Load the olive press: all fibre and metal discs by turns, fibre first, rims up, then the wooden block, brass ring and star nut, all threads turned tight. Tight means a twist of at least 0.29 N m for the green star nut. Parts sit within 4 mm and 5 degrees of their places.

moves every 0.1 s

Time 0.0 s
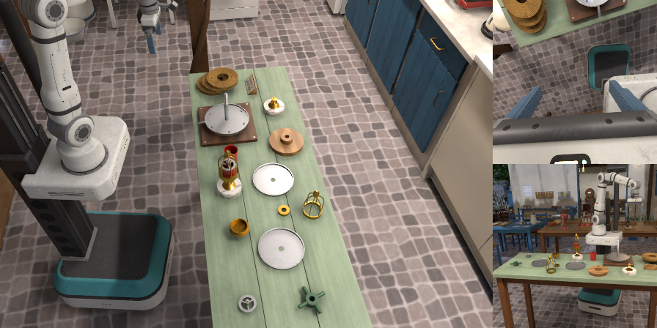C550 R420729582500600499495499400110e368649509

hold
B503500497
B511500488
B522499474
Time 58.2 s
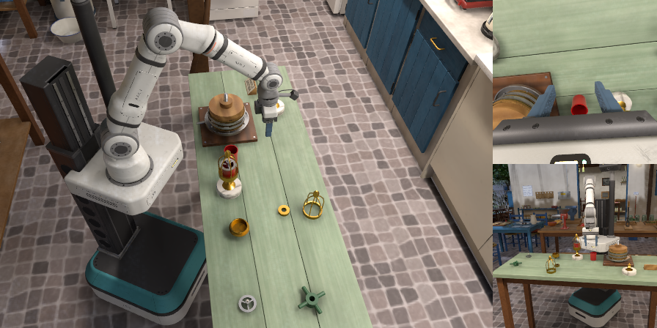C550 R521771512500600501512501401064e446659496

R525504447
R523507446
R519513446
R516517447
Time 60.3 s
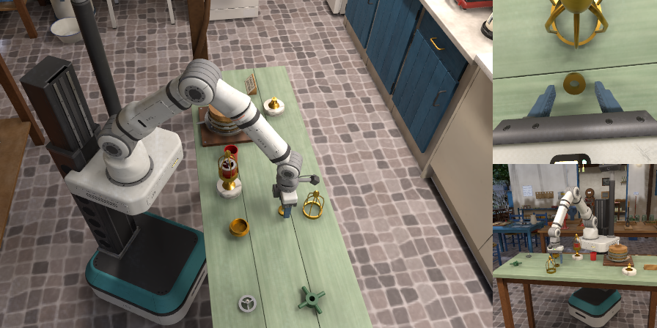C550 R534805452500600501512501401064e472679467

R499513501
R500511500
R500507500
hold
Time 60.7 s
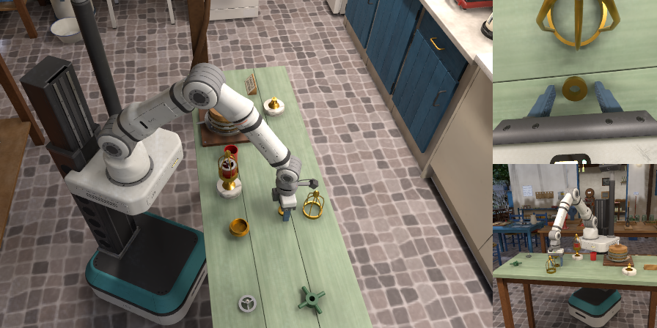C550 R534810452500600501512501401064e474682466

hold
hold
hold
R500500500499500500460
R500500500499500500460
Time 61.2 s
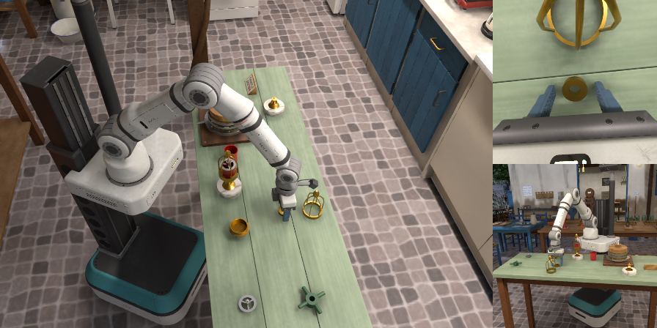C550 R534810452500600500512500401061e474682467

R500500500500500500460
R500499500500500500460
R500499500500500500460
R500499500500500500460
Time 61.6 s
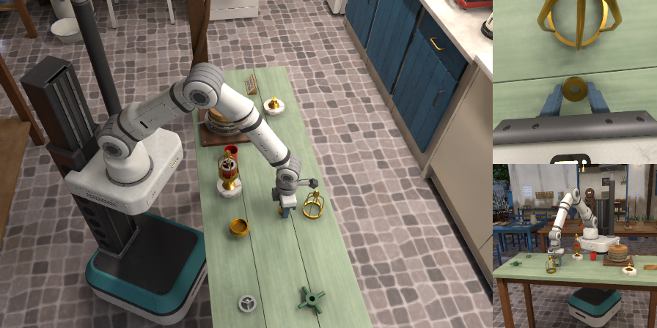C550 R534810452500600500512500401039e474682467

R500500500
hold
R500493501
R499481501
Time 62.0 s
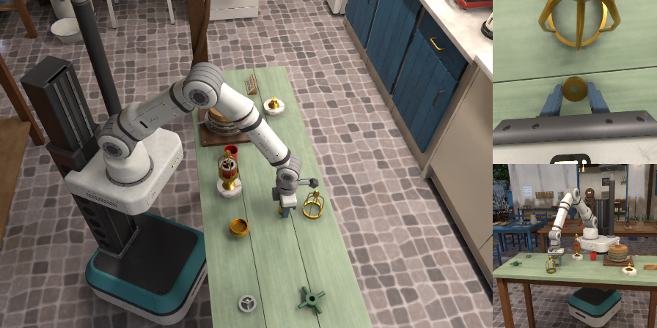C550 R534809452500600500512500401039e474682467

R496469507500501499500
R490463518500502500500
R485461531500503500500
R482461539500503500500
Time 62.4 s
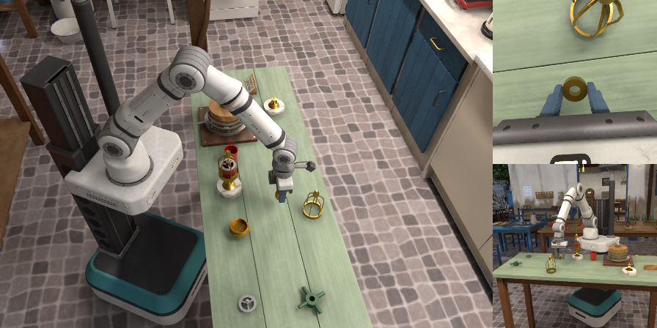C550 R530794461500600500509500400039e465672472

R479462542501503500500
R478463542501504500500
R478463542501504501500
R479463543500504501500
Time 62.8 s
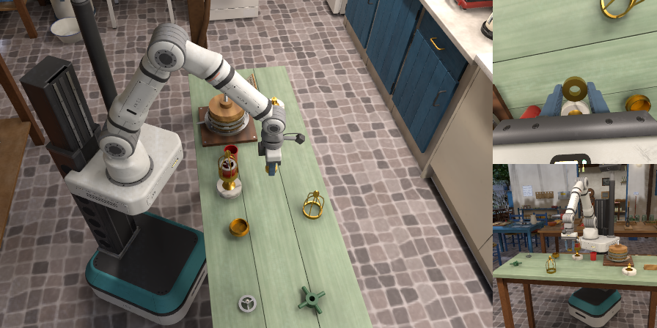C550 R521779478500600500504500400039e452662481

R479463543500504501500
R479463543500504500500
R478463543501504500500
R478464544501504500500
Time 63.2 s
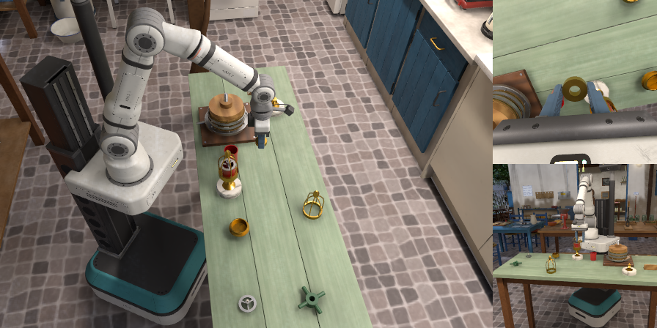C550 R513764495501600500498500400039e437655487

R478469546501504501500
R477474548501504501500
R475483551501504500500
R474493553501503500500
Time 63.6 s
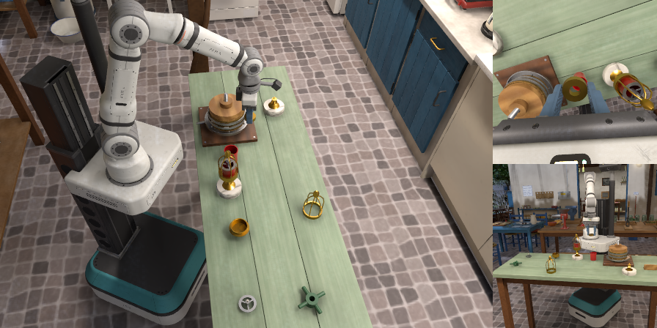C550 R503755515501600500493500400039e426651491

R474502554500503500500
R474507554500503501500
R473508554501503501500
R473508553501503500500
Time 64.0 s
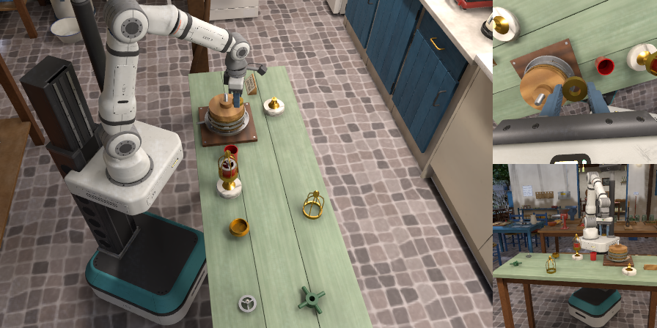C550 R493758536500600500489500401039e424651496

R477508547501502500500
R482507538501502500500
R489504524
R495502511
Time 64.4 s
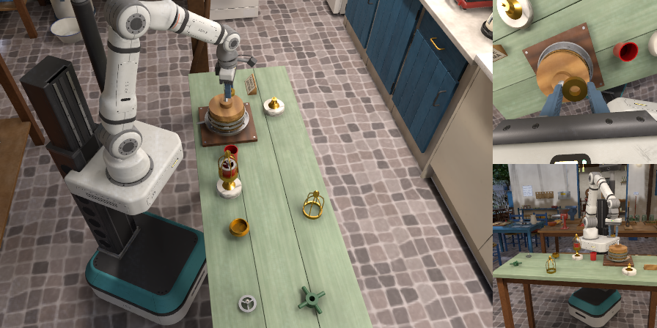C550 R487760549501600500486500401039e424652501

hold
hold
hold
R496502510
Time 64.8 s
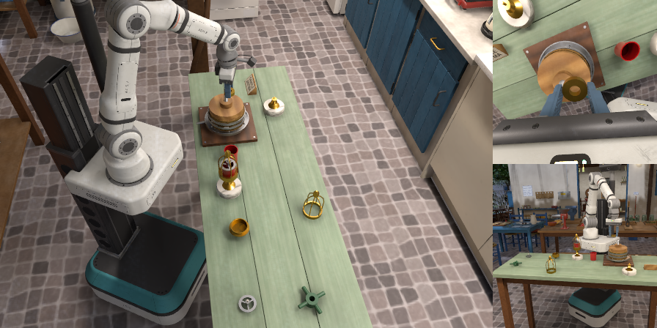C550 R487760550501600500486500401039e424652502

R491504519
R489510522
R491514517
R496516509
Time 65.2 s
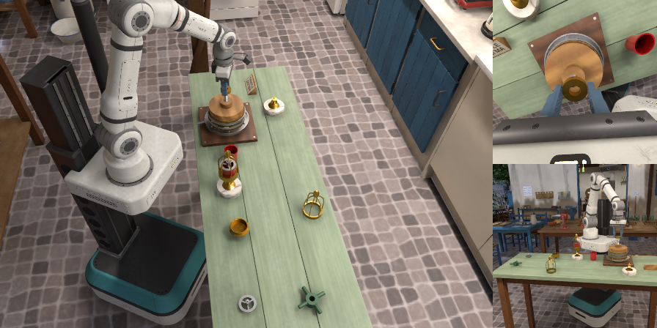C550 R483765557501600500486500401039e425653506

R498515504
R500514501
R500513500
R500514500
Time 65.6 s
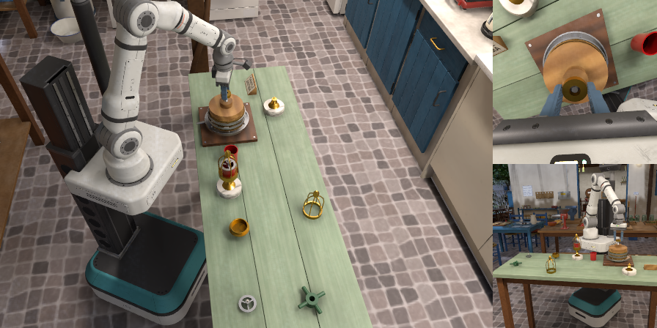C550 R483771558500600500486500401039e428655509

R500514499
R500514499
R500513500
R500508500
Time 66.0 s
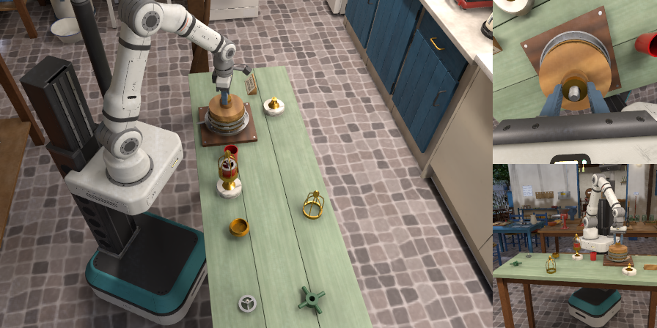C550 R483776558500600500486500401039e430656511

R500503500
hold
hold
R500501500500500500521
hold
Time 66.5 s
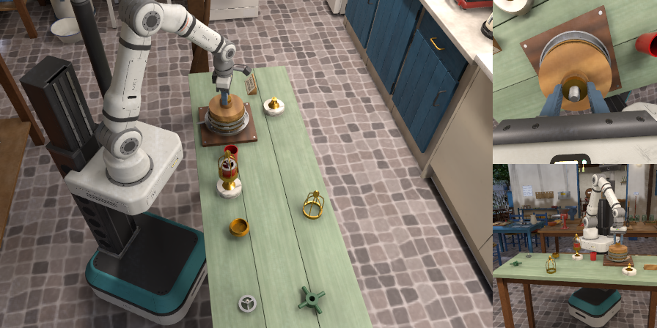C550 R483776558500600500486500401039e431656511

hold
hold
hold
hold
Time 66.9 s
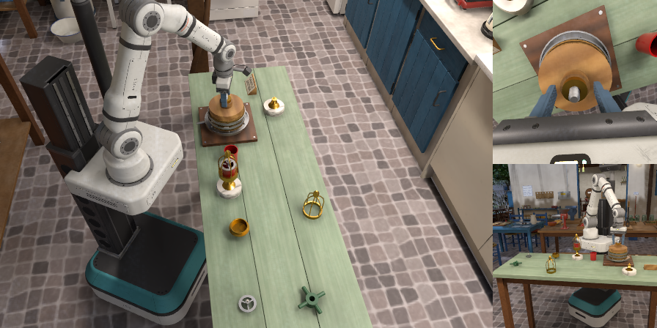C550 R483777558500600500486500401060e431656511

R500493500
R500482500
R506476492
R516479477500501500500
